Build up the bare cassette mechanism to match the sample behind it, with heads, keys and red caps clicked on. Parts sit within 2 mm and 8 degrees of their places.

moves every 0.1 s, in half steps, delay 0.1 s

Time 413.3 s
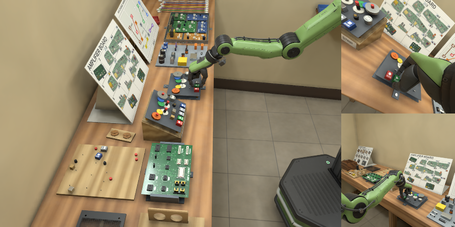C539 R523710557500600500401500514012t515528624i516566625m506545563r490543556e621667561

R500490500m500500505r500499505
R500486500r500499505
R500484500i499500500m500500502r500499505
R500486500t500505500i500495500m500499505
R500490500
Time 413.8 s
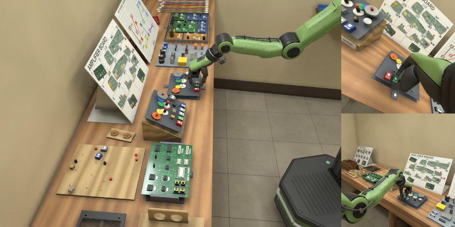C539 R523708557500600500401500514013t515528624i516566625m506544570r490541564e621667561

Rt500505500i500495500
Rt500505500i500495500
R499500499t500504500i501495500
R499502499t500504500i501494500
R499502499t500505500i501494500
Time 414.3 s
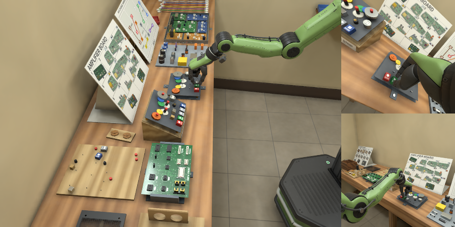C539 R523707557500600500401500514001t515535625i516559626m506543574r490540566e621667561

R499504499t500505500i501494500
Rt500505500
R500504500t500502499i500497499
R500506500t500506498i501492498m500500499r500500499
R503510500t501512496i502487495m500500497r500500497
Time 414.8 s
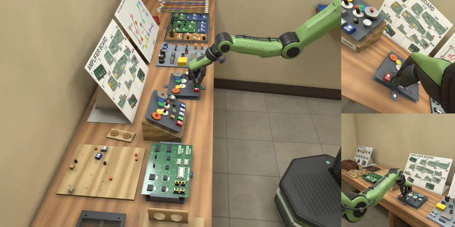C539 R523707557500600500401500514000t515540625i517553626m506543574r490540566e620666560

R503514500t501516495i502484494
R503518500m500500497r500500497
R503522503m500500497r500500497
R503524503t502511496i502490496m500500497
R504528501t502509497i502492497m500500497r500500497
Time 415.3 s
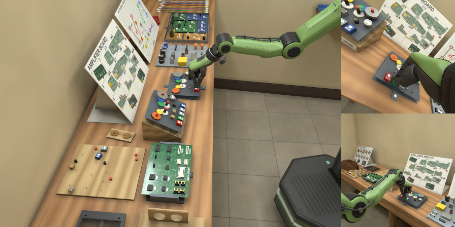C539 R523708556499600500401499514000t514541624i517550625m506543570r490541561e620667560

Rt501504499i500498499m500501498r500501499
Rt501502500i499500500m500500502r500500502
R504528504t501503500i499500500m500500504r500500504
Rt502506499i501495499m500500504
R504528504t503515495i503485494m500500499r500500499
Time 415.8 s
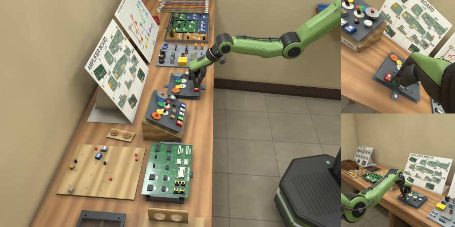C539 R523708556499600500401499514000t514542625i516552626m506544571r490541563e620667560

Rt502513495i502486495m500500497r500500497
Rt503513495
R502524504t502514495i501486494m500500497r500500497
R500518506t503513496i502487495m500500497
R500512506r500501498
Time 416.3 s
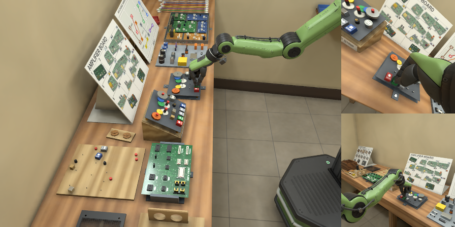C539 R523708556499600500401499514000t513542624i516551626m507544567r490541559e621667560

R499506504t503515495i503485495m500501498r500501498
R499498504t503513495i503487495m500501498
R499490504t502511496i501489496r500501499
R500476503t502509497i499492497m500500501r500501500
R500458500499502501500t502500499i499501500m500499504r500499504
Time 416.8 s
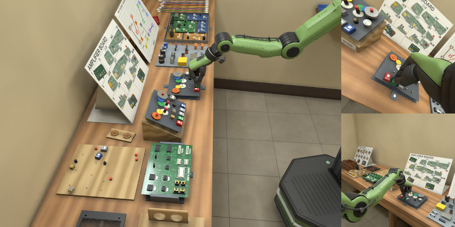C539 R523706557500600500401500514000t513541625i517549625m507545564r490542557e620666561

R500440500t502490499i498514501m500498508r500499505
R500422500500502500500t502487499i498518500m500499508r500499505
R500404500500504500500m500500506r500499506
R500392500497506500500i499508499m500500502
R499386501493512502500m500501501
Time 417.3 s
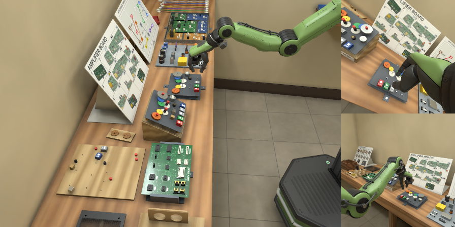C539 R523685557499600499402499518012t515528624i516566625m507543574r490540565e616662561

R500390503487520502500
R502404504483528504500
R502424507479532506500
R502448507478532507500
R503464505478532510500
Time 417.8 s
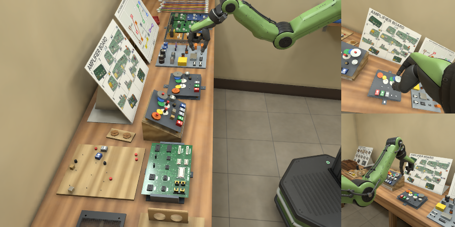C539 R523662557493599485409499540014t515527624i515567625m507544574r490540566e611655563

R504480504479530511500
R504492504479528511500
R504500504482524511500
R504508504486518509500
R503510503492512506500
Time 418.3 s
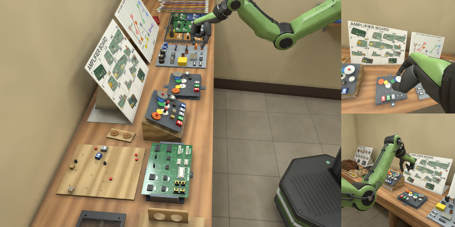C539 R524660558479594473419500559014t515527624i515567625m507544574r490540566e613658564

hold
R499502499499502501500
R499500499
hold
B502500502
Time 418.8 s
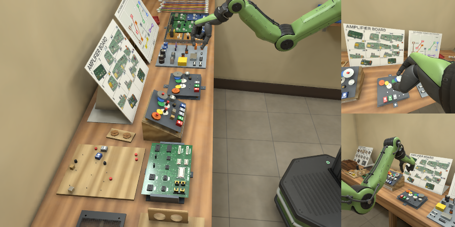C539 R524661558476593470422500562014t515527624i515567625m507544574r490540566e615660565

B510500508
B521500517
B532501526
B542501534
R496502496 B551502540
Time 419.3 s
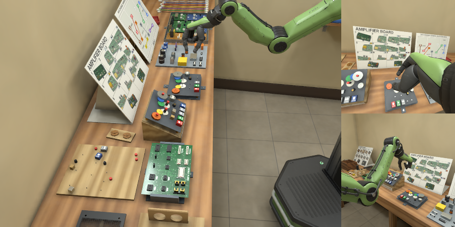C539 R510660543478592469418500557014t515527624i515567625m507544574r490540566e600660557

B558502545
B564503551
R497502497 B568503554
B570504556
B571504556
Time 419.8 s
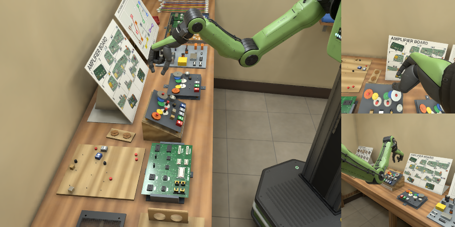C539 R476661500484593465409500541014t515527624i515567625m507544574r490540566e562660529

B570504555
B567503552
B561503548
R503498501500500500500 B555503544
B546502537
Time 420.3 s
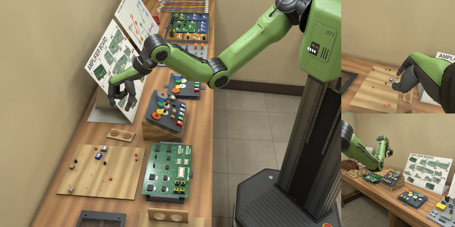C539 R452661454491593463403500525014t515527624i515567625m507544574r490540566e535660501

B537501528
B526501519
R504496505 B516501513
R504496505
hold
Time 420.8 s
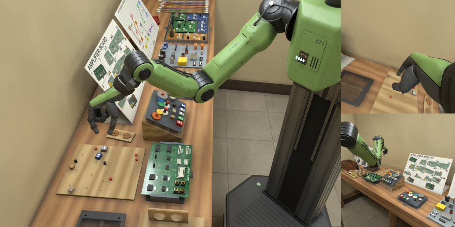C539 R443661431494593463401500517014t515527624i515567625m507544574r490540566e520659481

hold
hold
hold
hold
R500500500
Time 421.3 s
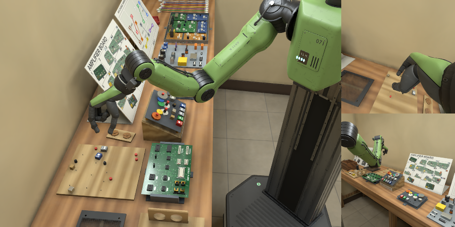C539 R443661431494593463401500517014t515527624i515567625m507544574r490540566e520660481

hold
hold
R491496516500506500500
R478494533500512500500
R466498554500518500500
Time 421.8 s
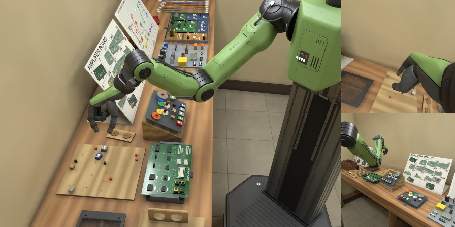C539 R442660433493593463402500519014t515527624i515567625m507544574r490540566e519659482

R460510565500522500500
R458538568500522500500
R463564564500520500500
R470586553500516500500
R476594540500510500500
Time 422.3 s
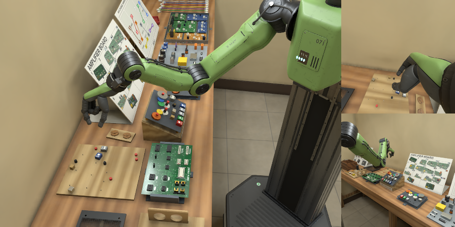C539 R432669448486593465407500536014t515527624i515567625m507544574r490540566e517660491

R483600529500506500500
R489598523
R492586518
R494570513
R496550508500498500500
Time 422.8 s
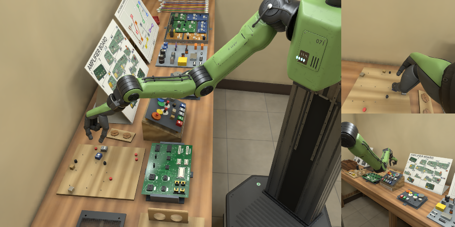C539 R428694455485593465408500540014t515527624i515567625m507544574r490540566e522666498

R499536504
R499518503
hold
hold
hold
hold
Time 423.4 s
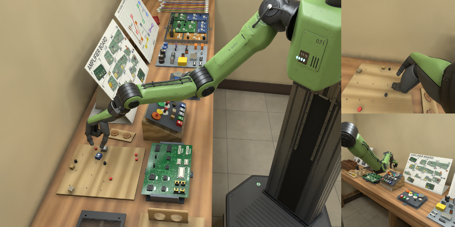C539 R428699455485593465408500539014t515527624i515567625m507544574r490540566e523667498

R501506510504500499500
R501518521506500498500
R501536521506498498500
R501546515
R502544506
R501534504500498500500
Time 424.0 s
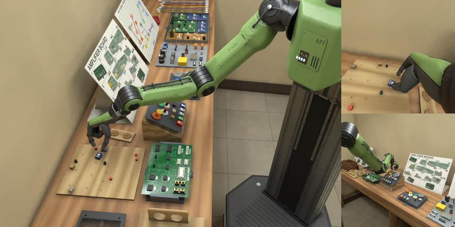C539 R428707459487594468408500538014t515527624i515567625m507544574r490540566e524668500

R501516502
hold
R500500500
hold
R499502498
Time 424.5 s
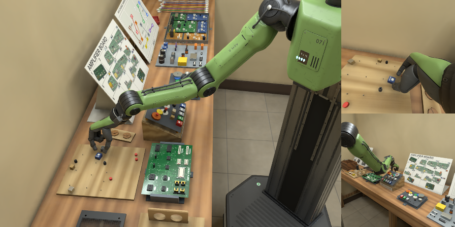C539 R428710460487594468407500537014t515527624i515567625m507544574r490540566e524668500

R495508487496500501500
R490518478492500503500
R491518482492500503500
R497512491t500504500i500497500
R499504498
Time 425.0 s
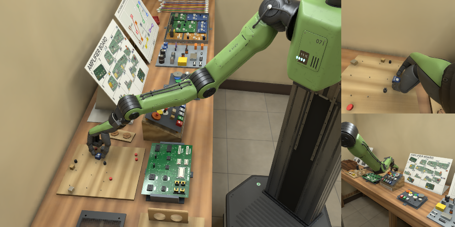C539 R427713456486592464407500537013t515527624i515567625m507544574r490540566e524668497

Rt500504500i500497500
Rt500503500i500496500
Rt500501500i500499500r500500499
Rt500501500i500498500m500500498r500500498
R500500500504496499500t500502500m500500497r500500497
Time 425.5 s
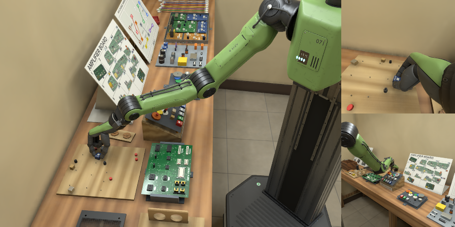C539 R427713456486592464407500537007t516531624i515563625m507544574r490540565e524668497

R499500498518484496500
R496498495531470491500t500503499i500498499m500500498
R495498491542454492500
R497498491549442493500r500501499
R499500492548436498500
